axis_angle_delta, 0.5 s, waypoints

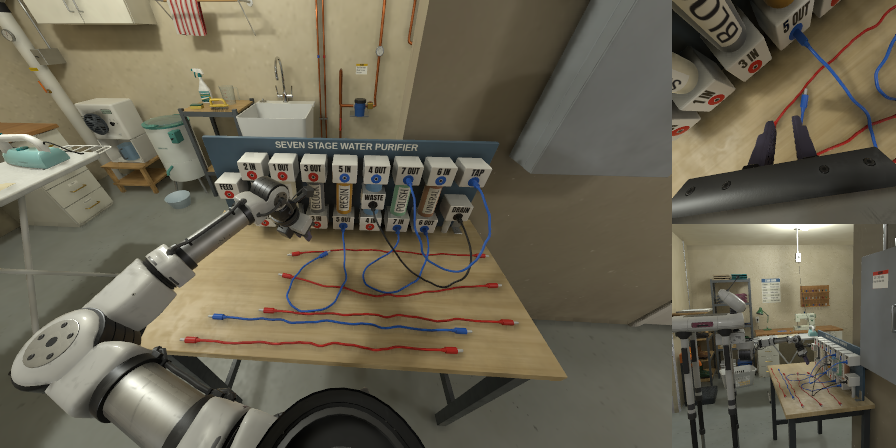R 753 125 111, 37 -20 -91, -46 -89 0, 23. Base. Camera 255 4 586, 76 3 -65, 5 -100 0

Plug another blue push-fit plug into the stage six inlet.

position: 0.8 -4.5 -5.5; rotation: -0.01 0.01 -1.00 23.7
base: 0.0 0.0 0.0
